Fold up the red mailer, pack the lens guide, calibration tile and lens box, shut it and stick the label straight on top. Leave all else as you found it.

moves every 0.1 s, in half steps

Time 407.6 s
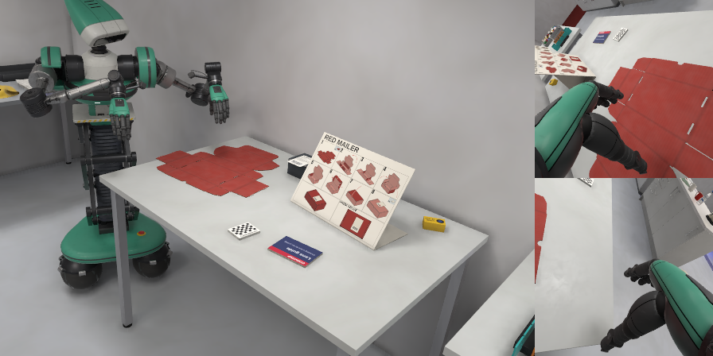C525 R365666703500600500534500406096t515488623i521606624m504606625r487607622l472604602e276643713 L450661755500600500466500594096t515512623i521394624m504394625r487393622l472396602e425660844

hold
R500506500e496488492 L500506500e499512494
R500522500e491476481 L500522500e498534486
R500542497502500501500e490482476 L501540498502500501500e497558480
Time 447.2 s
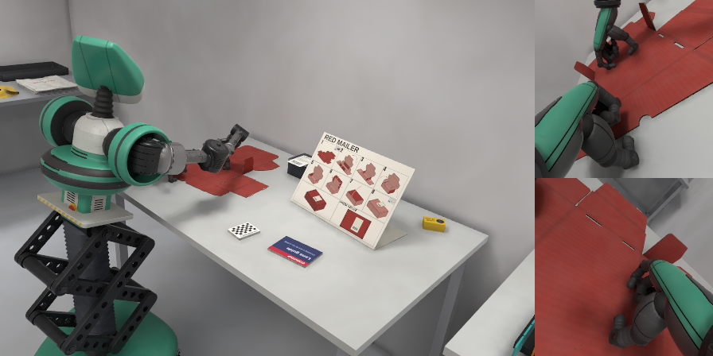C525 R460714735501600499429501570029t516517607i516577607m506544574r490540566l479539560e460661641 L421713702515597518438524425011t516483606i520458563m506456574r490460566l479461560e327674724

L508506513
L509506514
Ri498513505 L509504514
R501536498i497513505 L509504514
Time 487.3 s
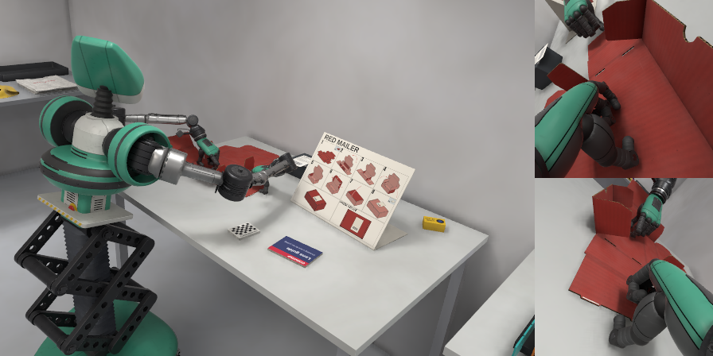C525 R500713685484597517432476569011t516516607i521542564m506544574r490541566l479539560e482664595 L446714731499600502418498557029t516483607i516422607m506456574r490460566l479461560e348659726

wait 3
Li497486505
Lt501506500
hold
R504506505
hold
Lt501507500
Li497487505
R503506502
Lt501507499
R502506504
R500506507
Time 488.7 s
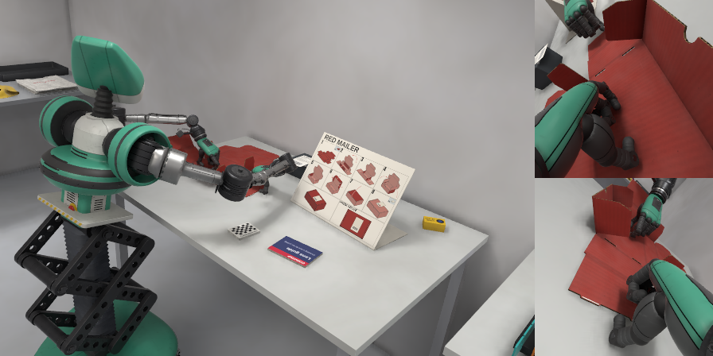C525 R500713685484597517432476569011t516517607i521542564m506544574r490541566l479539560e482664595 L446714731499600502418498557029t516484607i516423607m506456574r490460566l479461560e348659726

R495506511499502502500
R492506511
R492506511 Lt501506499
R495506511
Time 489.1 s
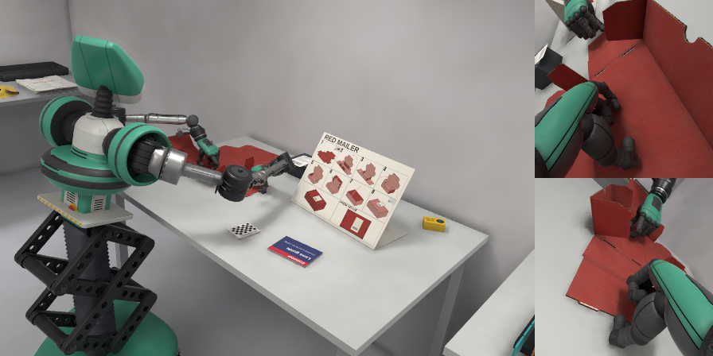C525 R499713686484597517433476570012t516516607i521542564m506544574r490541566l479539560e482664595 L446714731499600502418498557029t516484607i516423607m506456574r490460566l479461560e348659726

R491506513
R489506515
R505504504499500502500
Li498485504
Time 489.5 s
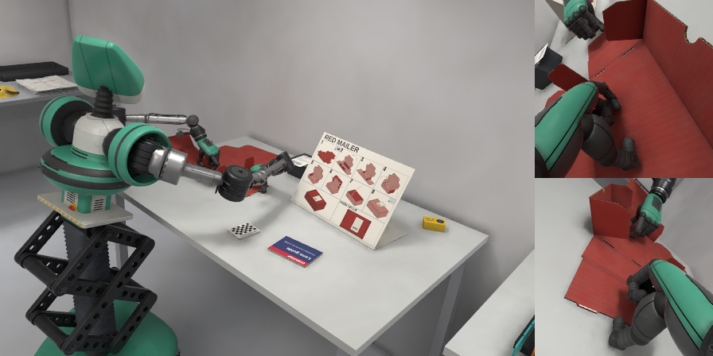C525 R498713686484597517433477570013t516515607i521542564m506544574r490541566l479539560e482664595 L446714731499600502418498557030t516484607i516423607m506456574r490460566l479461560e348659726

Lt501505498
hold
Li497486504
R499504504
R497504508502498501500
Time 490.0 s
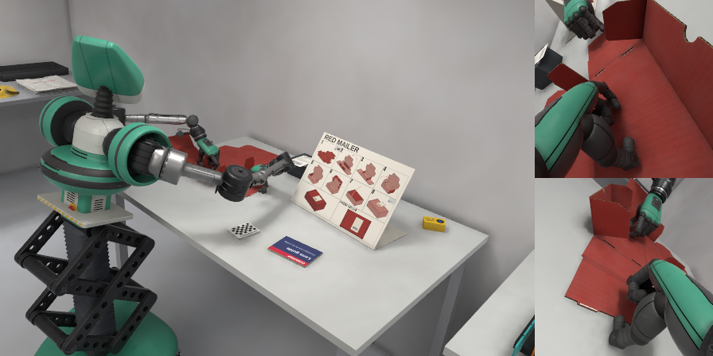C525 R499713686484597517433477570012t516516607i521542564m506544574r490541566l479539560e482664595 L446714731499600502418498557030t516484607i516422607m506456574r490460566l479461560e348659726

R495504511
R492504511
R492500511
R493496510
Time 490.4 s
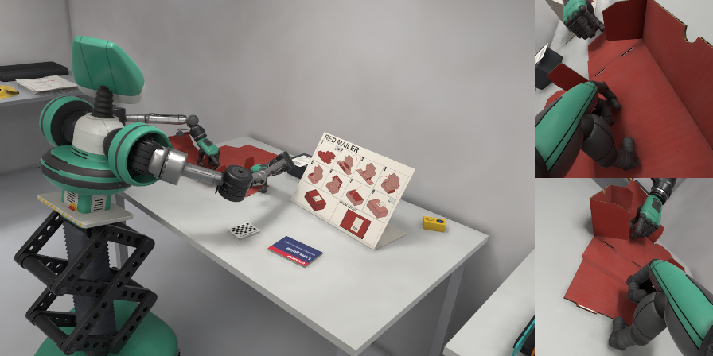C525 R498713687484597517432476570014t515514608i521542564m506544574r490541566l479539560e482664595 L446714731499600502418498557030t516484607i516422607m506456574r490460566l479461560e348659726

R495488511
R492482511
R491478513
R489476515 Lt500504499
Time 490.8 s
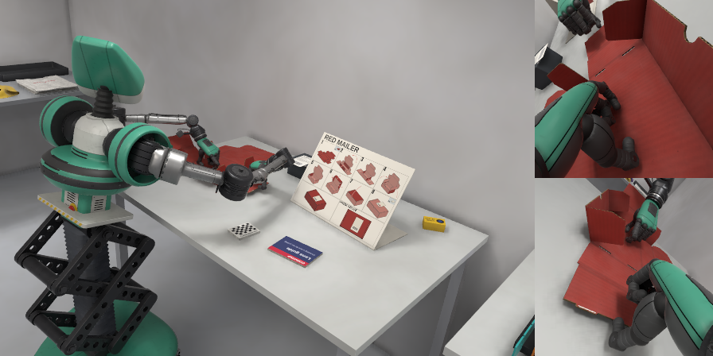C525 R498708687484597517432476570015t516513608i521542564m506544574r490541566l479539560e483663595 L446714731499600502418498557030t516484607i516422607m506456574r490460566l479461560e348659726

R486476517
R482476519
R478476524
R476478527
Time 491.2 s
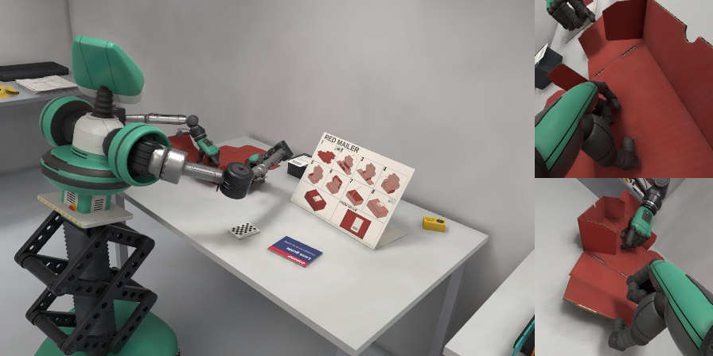C525 R495702689484597517432476570015t516513608i521542564m506544574r490541566l479539560e483661595 L446714731499600502418498557030t516484607i516422607m506456574r490460566l479461560e348659726

R472482529 Li498487505
R469486529
R483494520
R511506498e502494497
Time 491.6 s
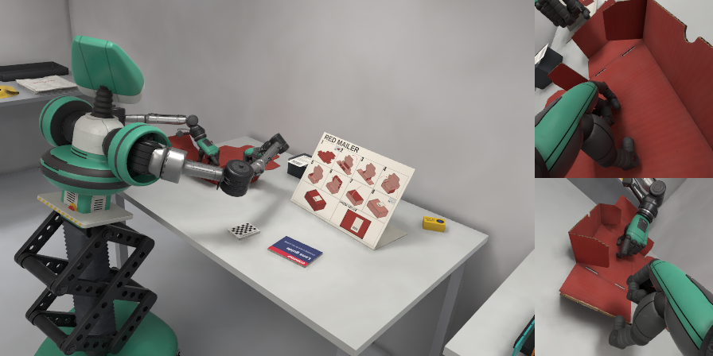C525 R492697692484597517432477569012t516516607i521542564m506544574r490541566l479539560e483660596 L446714731499600502418499557030t516484607i516422607m506456574r490460566l479461560e348659726

R532518479 Lt501504499
R541530473
R536542477
R525554486
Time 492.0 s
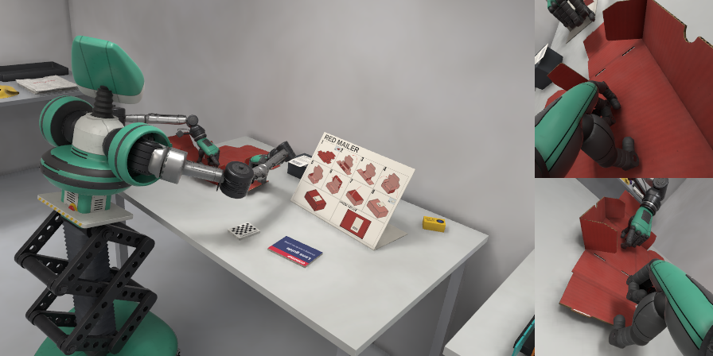C525 R498702687483597518432476569012t516516607i521542564m506544574r490541566l479539560e483661594 L446714731499600502418499557030t516484607i516422607m506456574r490460566l479461560e348659726

R510552497
R497544508 Lt501504499i498488505
R488530516
R478514524
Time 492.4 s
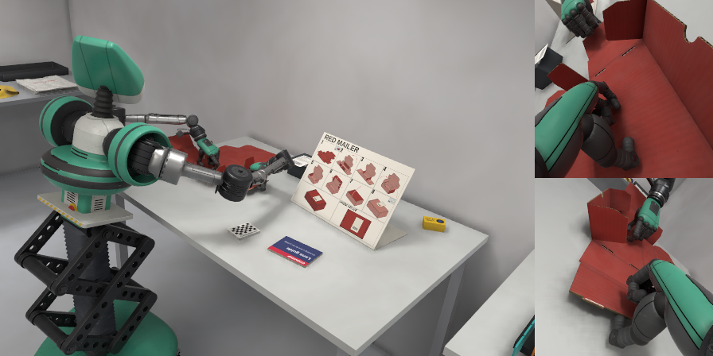C525 R497711687483597518432476569012t516516607i521542564m506544574r490541566l479539560e482664595 L446714731499600502418499557030t516484607i516422607m506456574r490460566l479461560e348659726

R476498527
R481484523
R484472518 Li498489505
R486464517e506482499 Li497489505
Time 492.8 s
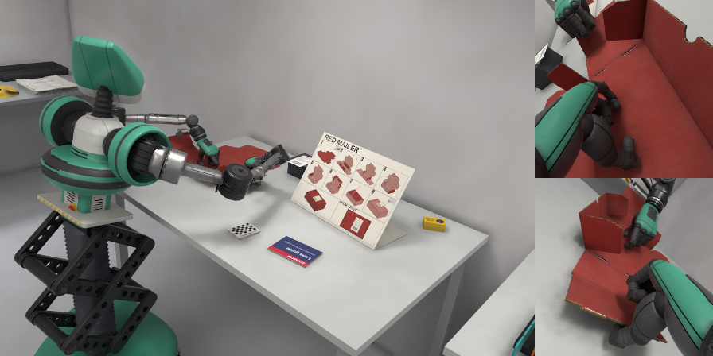C525 R492706692483597518432476569012t516516607i521542564m506544574r490541566l479539560e482664596 L446714731499600502418499557030t516484607i516422607m506456574r490460566l479461560e348659726

R481460516
R477458515 Lt501503499
R472458515
R468456517
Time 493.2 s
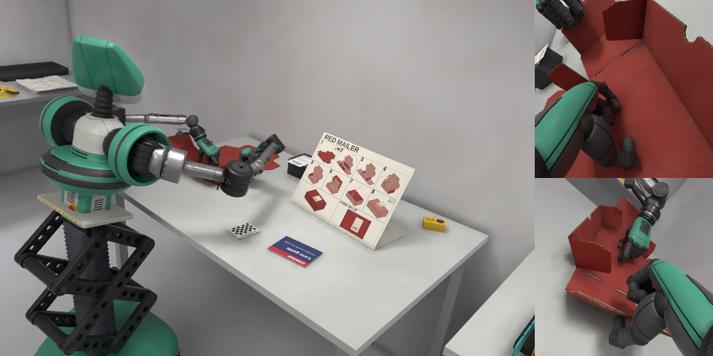C525 R486697694483597518432476569012t516516607i521542564m506544574r490541566l479539560e483660595 L446714731499600502418499557030t516484607i516422607m506456574r490460566l479461560e348659726

R463456520
R458460524
R455464529
R451470534e500486517 Li498490505
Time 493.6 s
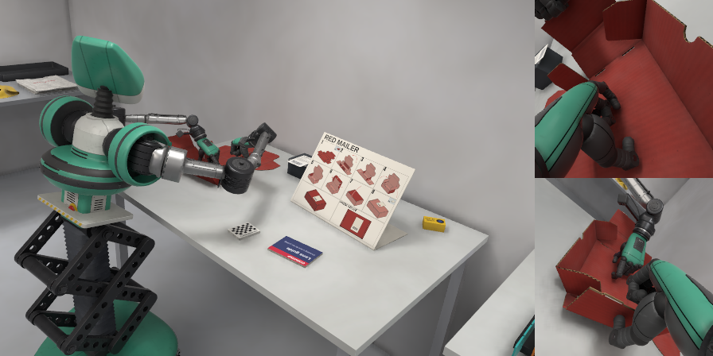C525 R478689698483597518432476569012t516516607i521542564m506544574r490541566l479539560e484658597 L446714731499600502418499557030t516484607i516422607m506456574r490460566l479461560e348659726

R449478540
R450484545
R453494545
R462500539
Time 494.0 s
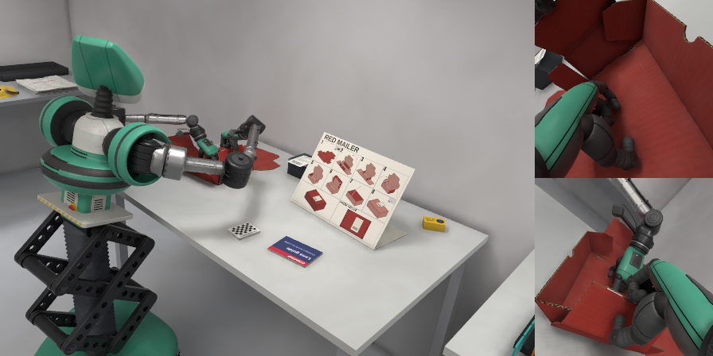C525 R466684707483597517432476569012t516516607i521542564m506544574r490541566l479539560e483656603 L446714731499600502418499557030t516484607i516422607m506456574r490460566l479461560e348659726

R483502520
R513498495
R545494471
R567494452e510490458
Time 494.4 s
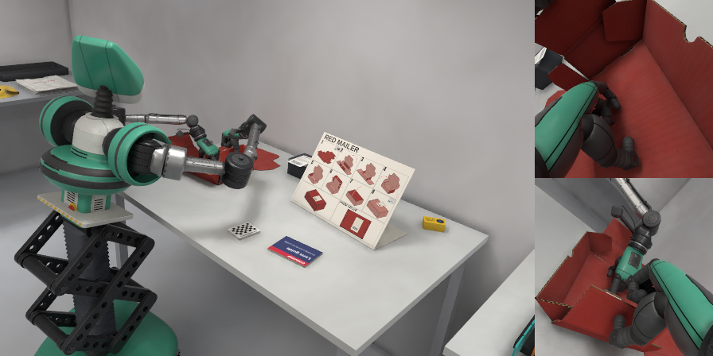C525 R470683704483597518432476569012t516516607i521542564m506544574r490541566l479539560e483656602 L446714731499600502418499557030t516484607i516422607m506456574r490460566l479461560e348659726

R574486445e512484457 Li498491505
R573468449
R557468465
R529482487
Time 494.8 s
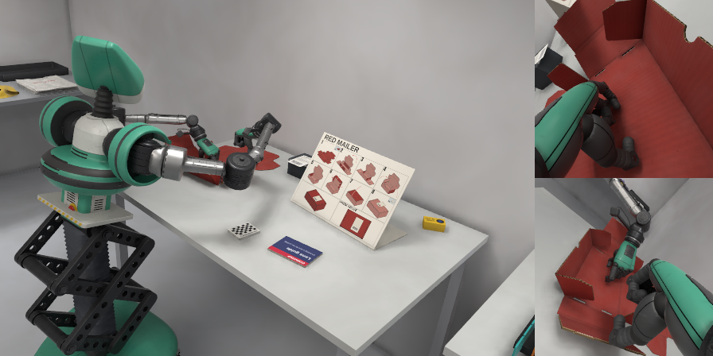C525 R483677694483597518432475569012t516516607i521542564m506544574r490541566l479539560e485653595 L446714731499600502418499557030t516484607i516422607m506456574r490460566l479461560e348659726

R510498500
hold
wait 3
R504506505 Li498492506
Lt500503499
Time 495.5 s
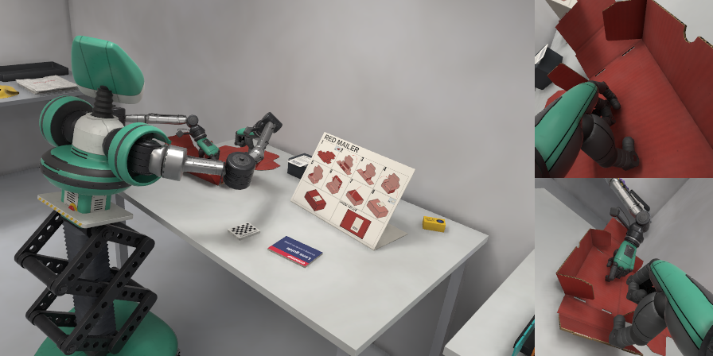C525 R483677694483597518432476569012t516516607i521542564m506544574r490541566l479539560e485653595 L446714731499600502418499557030t516484607i516422607m506456574r490460566l479461560e348659726

hold
Lt500502499
hold
R504504508498500499500t501507499i501501513
R509508521497500493500i498522540 Li498491505
R515512540498502486500i498525539
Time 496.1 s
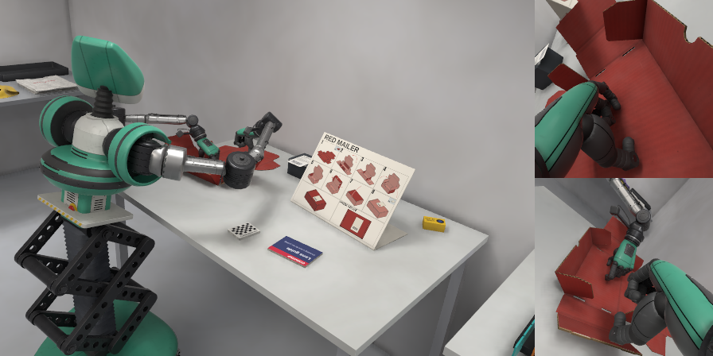C525 R483677695485597517432477569007t517521606i522543582m506544574r490541566l479539560e485653596 L446714731500600501418499557030t516484607i516423607m506456574r490460566l479461560e348659726

R522518565496502475500t500502500i495525524
R526522583496502468500i496514507
R529524593497502463500
R529526593495502462500e471472588
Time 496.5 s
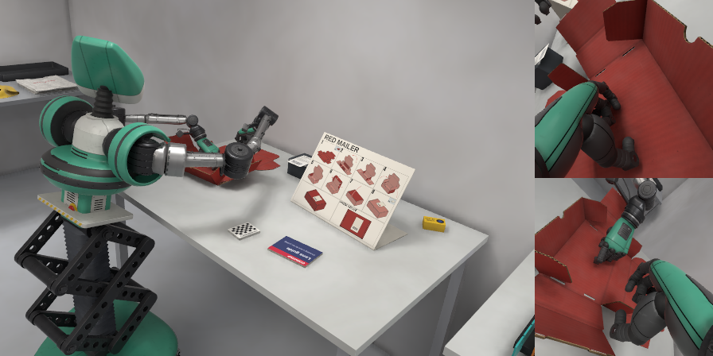C525 R488681708502599515430491571018t517523606i517569607m506544574r490541566l479539560e482650612 L446714731500600501418499557030t516484607i516422607m506456574r490460566l479461560e348659726

R528534591497502466500e464476588
R525544585497502473500
R519562570499502484500 Li498491505
R513572554
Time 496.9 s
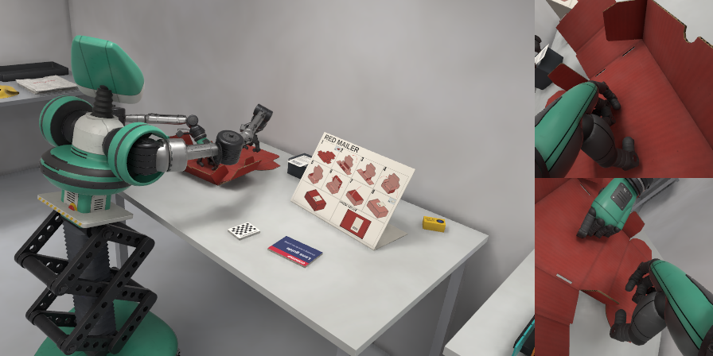C525 R494689726524597511430509571019t517523606i517570607m506544574r490541566l479539560e473647630 L446714731500600501418499557030t516484607i516422607m506456574r490460566l479461560e348659726

R509572531
R507564515501500498500
R506550505
R505538504
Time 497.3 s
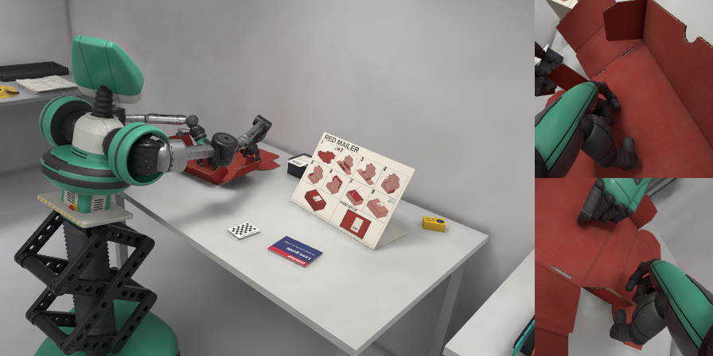C525 R495702730525596512431509571019t517523606i517570607m506544574r490541566l479539560e469652634 L446714731500600501418499557030t516484607i516422607m506456574r490460566l479461560e348659726

R505522504
hold
hold
hold
R502504504t501505500i501495500
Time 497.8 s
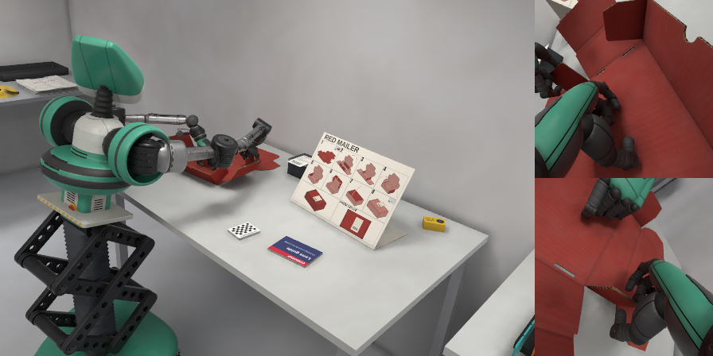C525 R495704730525596512431509572019t517523606i517570607m506544574r490541566l479539560e468653634 L446714731500600501418499557030t516484607i516422607m506456574r490460566l479461560e348659726

hold
Ri501495500
Rt500502500i500495500
Ri500495500
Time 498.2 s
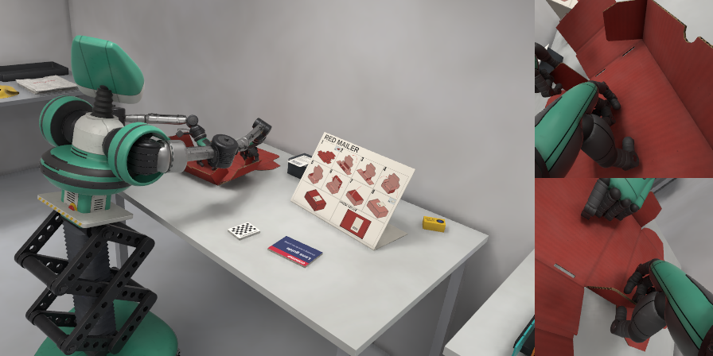C525 R495704730525596512431509572011t517528606i518564608m506544574r490541566l479539560e468653634 L446714731500600501418499557030t516484607i516422607m506456574r490460566l479461560e348659726

Rt500502500i500495500 Lt501502500
Rt500503500i500495500
Rt500504500i500495500
Rt500504500i500495500
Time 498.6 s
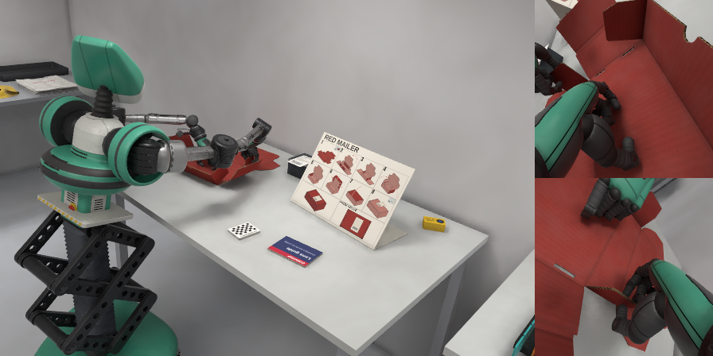C525 R495704730525596512431509572005t517532607i518558608m506544574r490541566l479539560e468653634 L446714731500600501418499557030t516484607i516422607m506456574r490460566l479461560e348659726

Rt500504500i501495500
Rt500503500i501495500
Rt500503500i501496500
Rt500499499i500499499
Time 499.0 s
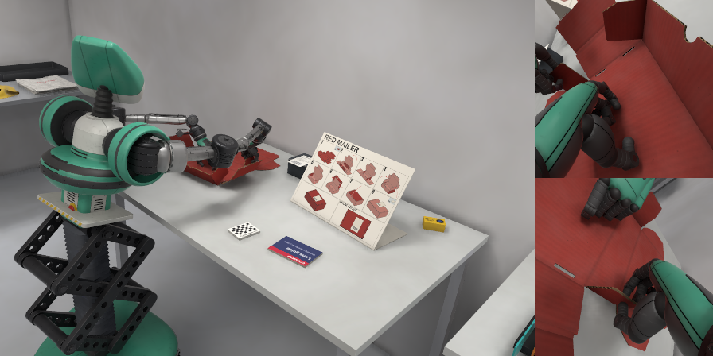C525 R495704730525596512431509572000t517535606i519552608m506544574r490541566l479539560e468653634 L446714731500600501418499557030t516484607i516422607m506456574r490460566l479461560e348659726

Rt501504496i501495496m500500499r500500499l500500499
Rt502512492i502489492m500500497r500500497l500500497
Rt503519488i504483487l501500497
Rt502518489i503484488m500500497r500500497
Rt503519489i504483488m500500497r499500497l501501497
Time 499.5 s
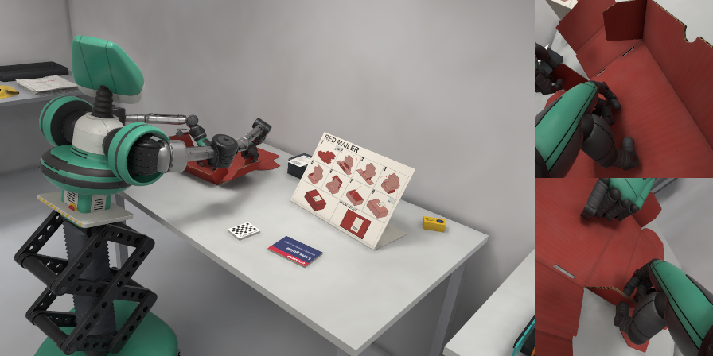C525 R494704730525596512431509571000t518536605i519552607m506544571r491540563l479539557e468653635 L446714731500600501418499557030t516484607i516422607m506456574r490460566l479461560e348659726

Rm500500497 Li498490505
Rm500500497r500500497l500500498
Rt502519488m500500497r500501497l500500498
R503500500501500498500
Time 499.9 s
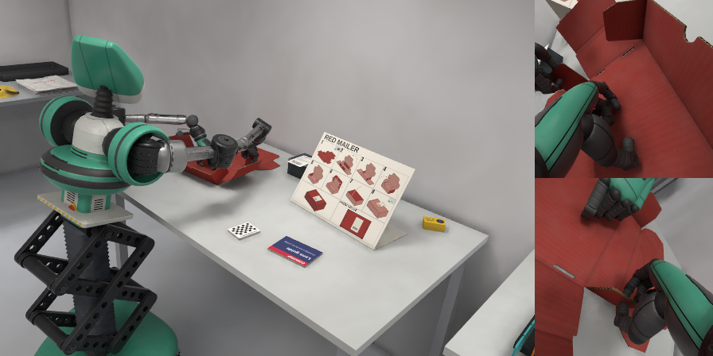C525 R494704730525596512430509571000t517536606i519552607m506545569r490541559l479540553e468653634 L446714731500600501418499557030t516484607i516422607m506456574r490460566l479461560e348659726

R497494490505500494500
R490490483510500490500i504482487m500500497r500501498l500501498
R485490479510500490500e541502436
R482494477509500491500e534498443
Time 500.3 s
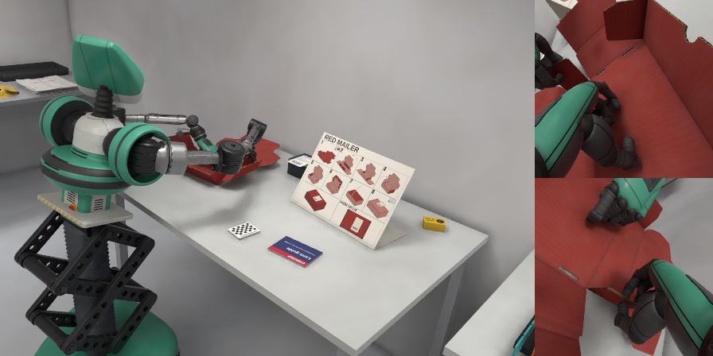C525 R492701727532593519431509572000t517536606i519551608m506546566r490542556l478541551e475654624 L446714731500600501418499557030t516484607i516422607m506456574r490460566l479461560e348659726

R481498479509498491500i504482486m500500497r499501499l500501499
R479500478509498491500
R479504475509498491500 Li497490505
R477510474509498491500
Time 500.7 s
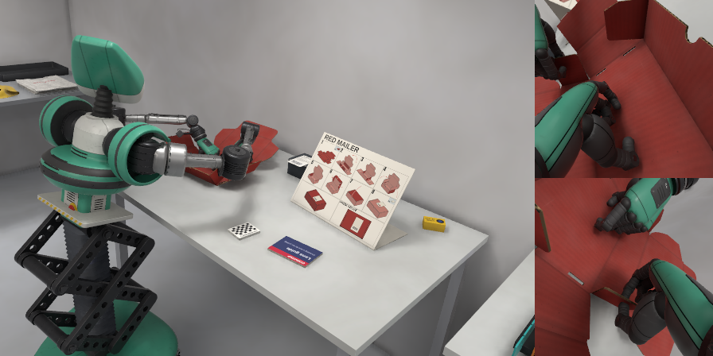C525 R489699723538588527431509571000t516536607i519551607m506546564r489543556l478542551e480654614 L446714730500600501418499558030t516484607i517422607m506456574r490460566l479461560e348659726

R479514475509498491500 Lt500502500i496491505
R479520475507500490500
R480526476507500490500
R482532477507498490500 Lt501502500
